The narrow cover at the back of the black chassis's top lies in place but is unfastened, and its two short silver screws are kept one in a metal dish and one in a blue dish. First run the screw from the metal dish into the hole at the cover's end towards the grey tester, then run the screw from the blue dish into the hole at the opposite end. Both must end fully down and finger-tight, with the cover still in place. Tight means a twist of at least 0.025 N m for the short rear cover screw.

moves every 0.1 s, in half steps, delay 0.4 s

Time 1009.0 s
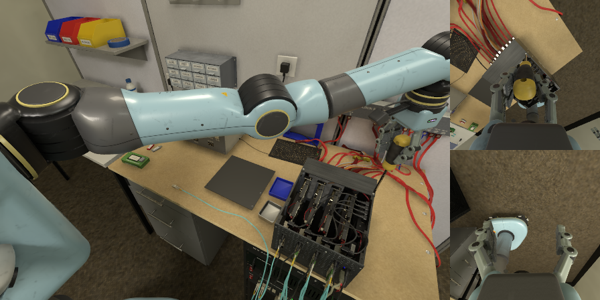C541 R473652161495600503448499414104e410615199 L598591349504600503528502404031e518548338

L499510502500500500500
L499518502500504500500
L502518505501526503500
L502520505503552503500
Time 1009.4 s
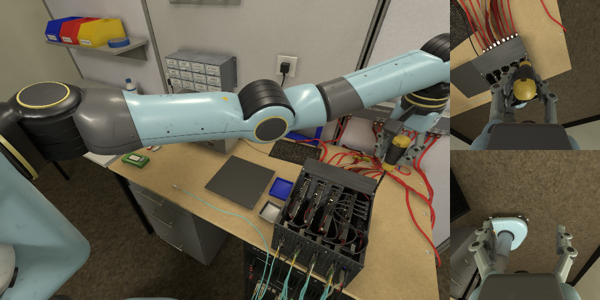C541 R473652161495600503448499414104e410615199 L598592348505600503552500414031e518551339

L502520505505564504500
L503520508503566503500
L503520508503568503500
L501520507504568502500
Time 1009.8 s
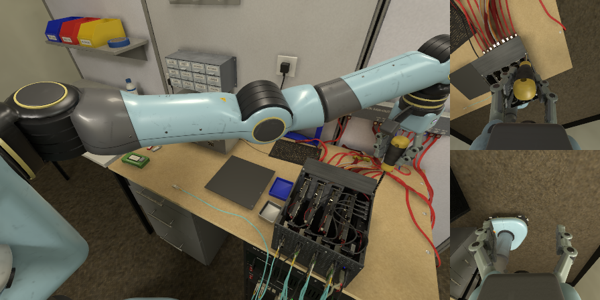C541 R472652161495600503448500414104e410615199 L598592349505600503545500411031e518550339

L501520507504568502500
L501520507504566502500
L501520507504566502500
L504520506504562502500
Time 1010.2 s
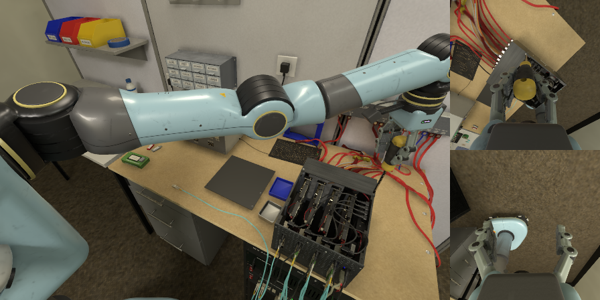C541 R472652161495600503448500414104e410615199 L598592350505600502499502400031e518549339

L505520504503540503500
L503520503501516503500
hold
hold
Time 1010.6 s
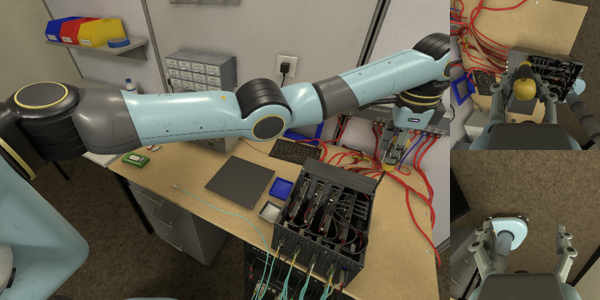C541 R472652161495600503448500414104e410615199 L598592351507600502453505412031e517551341

L502510501
L503500499
L501496498
L500492500500494500500
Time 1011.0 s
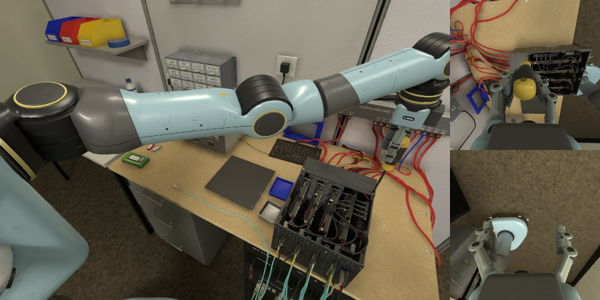C541 R472652161495600503448500414104e410615199 L599592351507600501438505422031e518549341

L496492498498464499500
L495494496496432498500
L496500494496418498500
L499500493496414500500
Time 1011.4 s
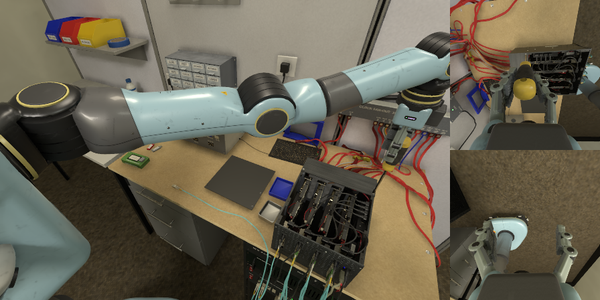C541 R473652161495600503448499414104e410615199 L599592351506600501438505422031e518548340

L499498493496414500500
L499496491496414498500
L498498490497414497500
L499500493497420497500
